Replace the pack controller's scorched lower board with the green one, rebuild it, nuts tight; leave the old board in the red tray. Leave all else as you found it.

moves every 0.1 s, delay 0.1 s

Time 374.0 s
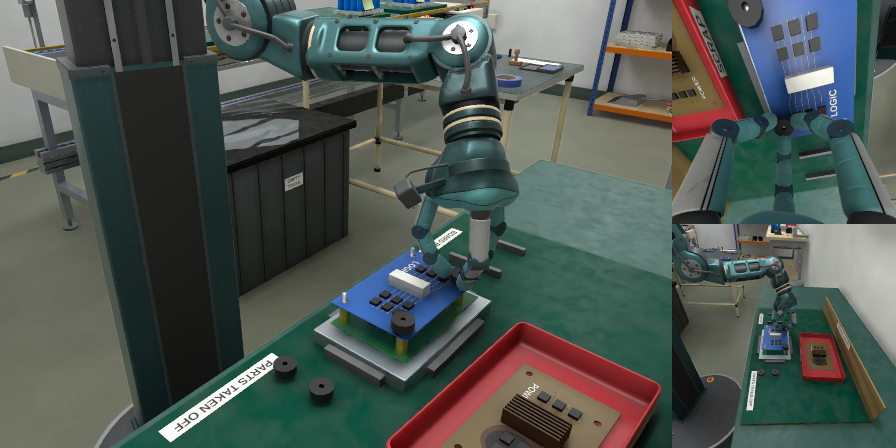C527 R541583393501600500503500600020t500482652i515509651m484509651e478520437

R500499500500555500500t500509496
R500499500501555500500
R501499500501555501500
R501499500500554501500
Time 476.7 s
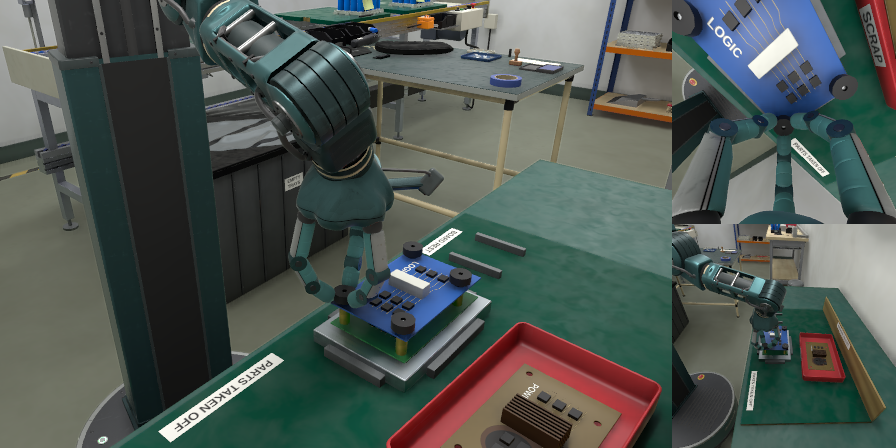C527 R507584384500600500458500409020t500481651i515509652m484509651e466509422

R500500500500554499500t500508496i489493494m510493494
R500499500500555500500t500507497i491494495m508494496
R500500500500556500500t500502499i497498499m503498499
R499500502500553500500t500499501i501501501m501500500
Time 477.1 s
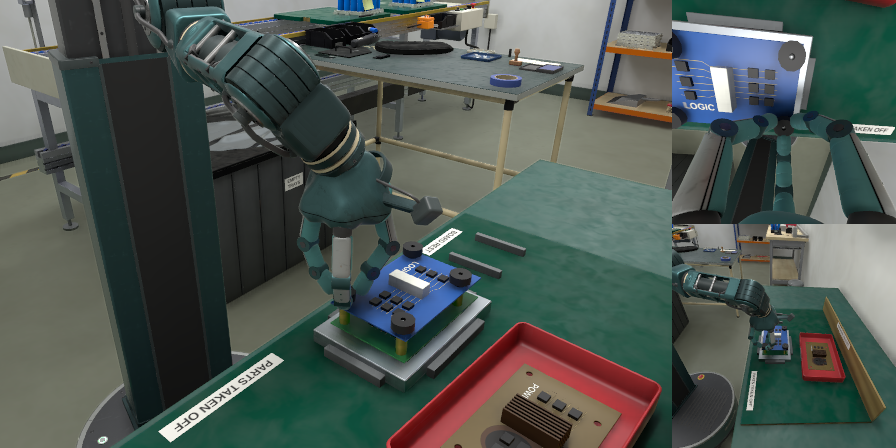C527 R507584384500600500405500468019t500482651i514508651m483510652e457518435

R500498503500533499500t500498500i503502500m501500499
R502498502499508499500t500499500i503502500m499501500
R501500500499480501500t500498499i502501499m498501499
R500502499500458502500t500496500i503502500m497502500
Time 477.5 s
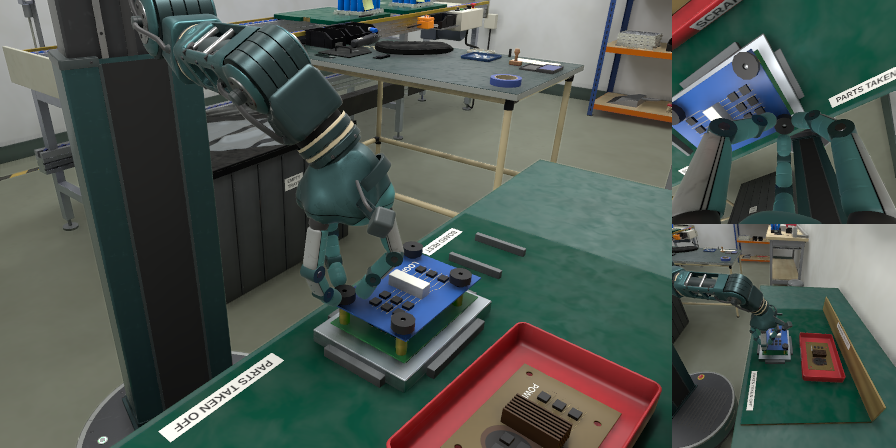C527 R507583384501600500401501516023t500480651i517510652m483510652e454521442

R499501498500448501500
R499500500500446500500i503502500m498501500
R500499501500446500500t500498501m498501501
R501499500500446500500t500498501i502501501m498501501
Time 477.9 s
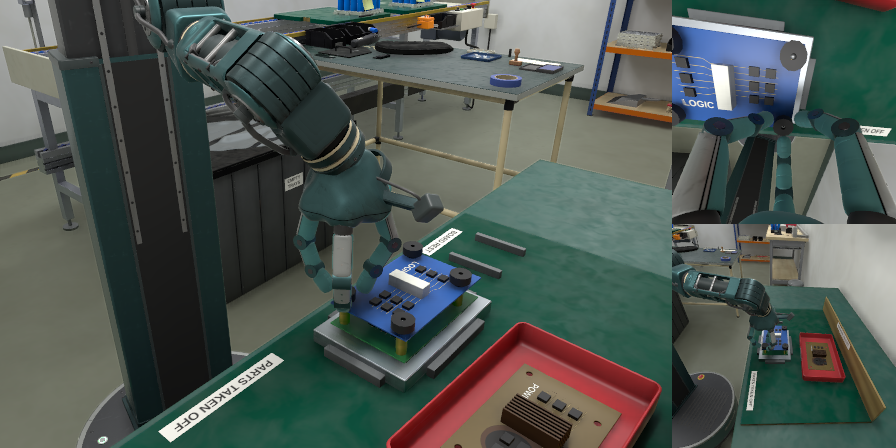C527 R507583384500600499415499447030t500476651i520512652m480512651e459516432

R501500500500445500500t500498501m498501501
R501500500501446501500
R500500499501446501500t500499500
R500499500500446500500
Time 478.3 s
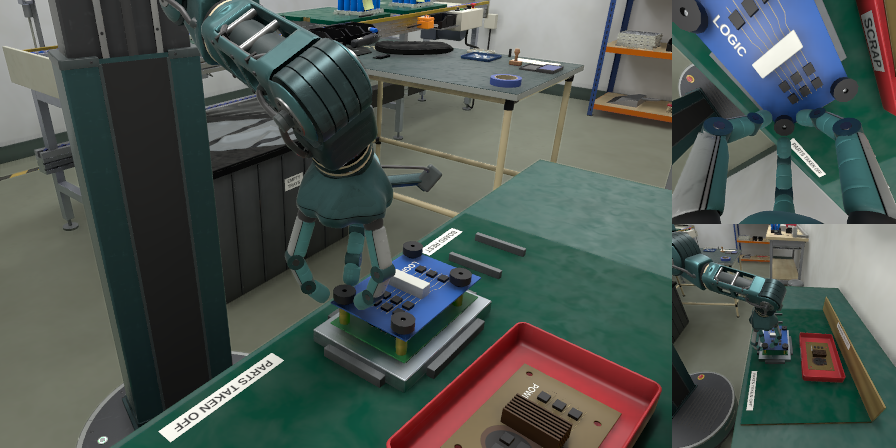C527 R507583384500600499481499402035t500475652i522513653m478513652e469506420

R501499501500446500500
R501500501500446500500
R501499501500446500500
R500500501499446501500
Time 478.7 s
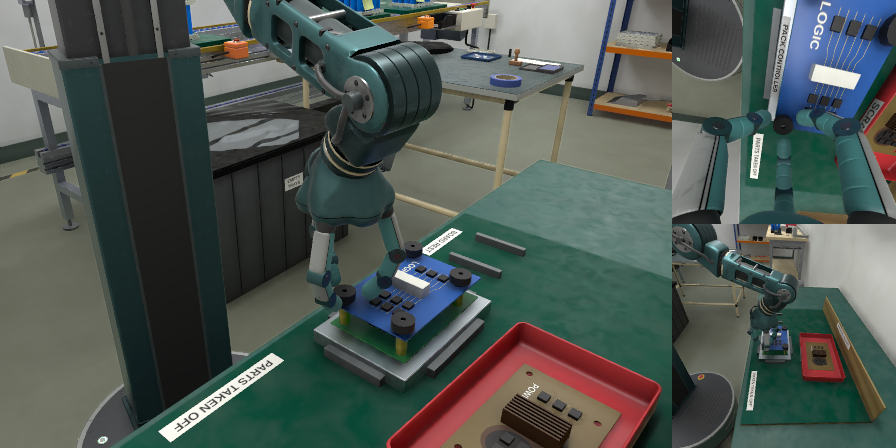C527 R507583384501600500559499420035t500474652i522513653m478513652e479498416

R500500500499446501500
R500500500500446500500
R500500501500446500500
R499500501499446500500
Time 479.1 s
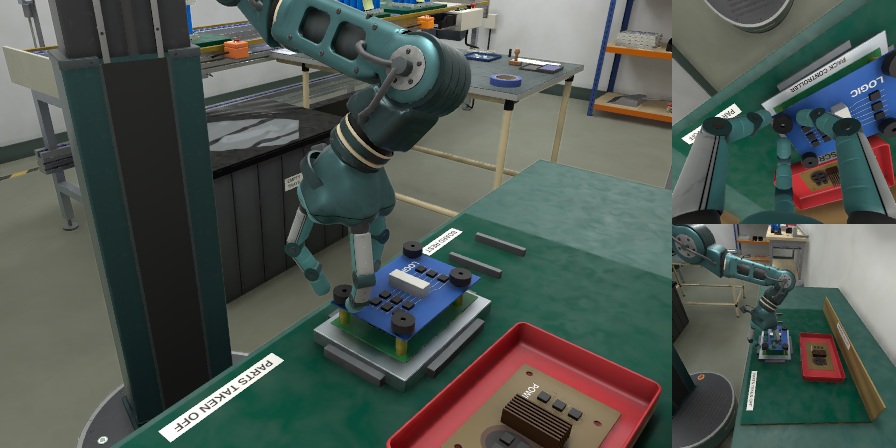C527 R507583384501600500599499489035t500474652i522513653m478513652e479504426

R499500500499446500500
R500500501499446501500
R500500501499446501500
R499501501500446500500
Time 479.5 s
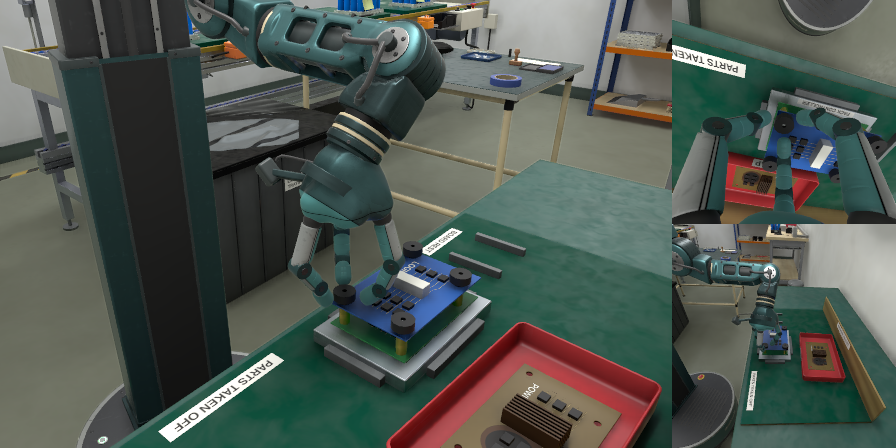C527 R507583384501600500576500565035t500474652i522513653m478513652e471515438

R499501500500447500500
R499500500500446500500t500502500i497499500m502499500
R499500500500448500500t500505500i495497500m504498500
R500500500499451499500
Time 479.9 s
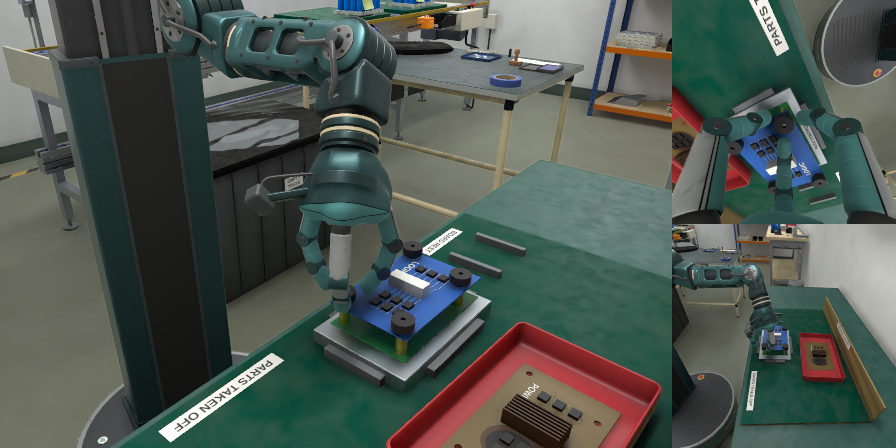C527 R507583384500600501504499600035t500474652i522513653m478513652e460521446

R500501499499466499500t500505500i495497500m504497500
R499503499499485500500t500501500i498499499m501499500
Rt500504499i494496497m505497498
R500502500t500507497i490494495m509495495
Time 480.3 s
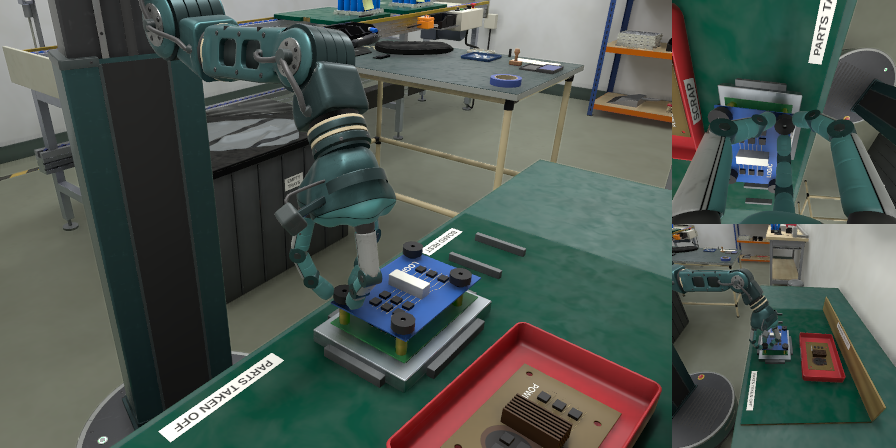C527 R507583384500600499455501589024t500480652i517510653m482510652e454522449

Rt500504498i493496497m506497497
hold
R500500500500501500500t500505498i491495496m506497497
R500501500501515500500t500510495i485491492m512493493
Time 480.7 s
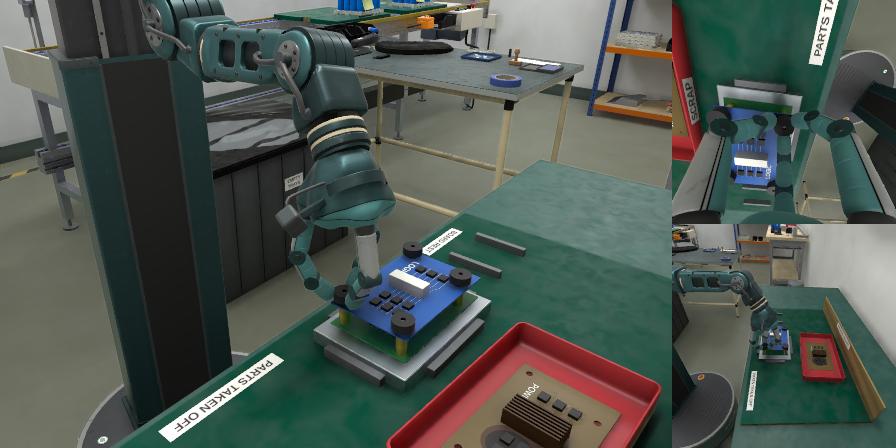C527 R507584384500600499455501589021t500481652i516509652m484509651e454523449

R500501500501534500500t500514493i481489488m517490490
R501500500500546500500t500515492i480488487m519489489
R501500500500552500500t500516492i477487486m521488487
R501500500500554500500t500519490i475486483m523487485
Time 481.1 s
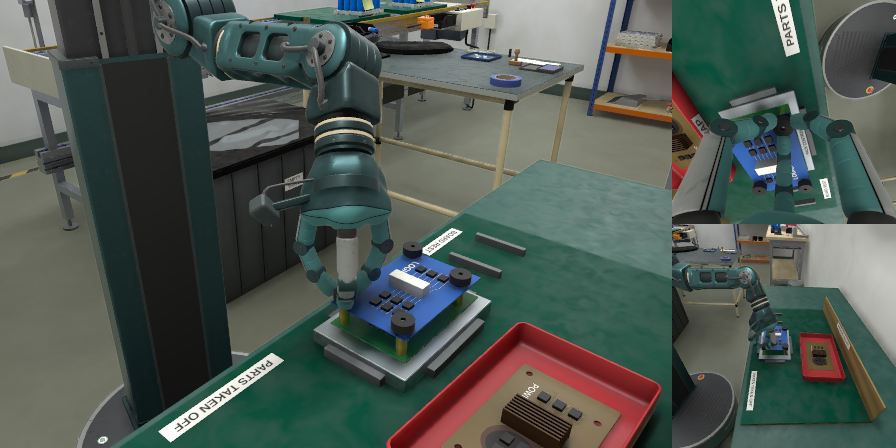C527 R507584384500600500505500600018t500482651i515509651m485509651e458521447

R501500499500556500500t500520489i474485482m524486483
R501500499500557500500i475485483m524486484
R500500499500557501500
R500499499501547501500
